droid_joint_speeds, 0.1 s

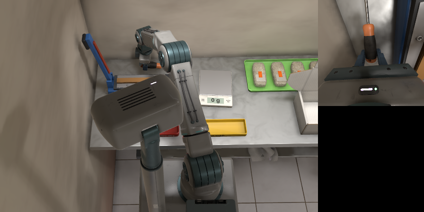R joints -13 58 9 71 -9 44 -62, 691 214 896, 11 6 -99, -99 8 -11, 33. Torso joints 588. Base. Camera -448 110 2315, 54 2 -84, 0 -100 -3

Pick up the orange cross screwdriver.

[1.12, -0.27, 1.11, 0.47, 0.71, -0.31, -1.00, 1.00, 0.000, 0.002, 0.000, 0.01]
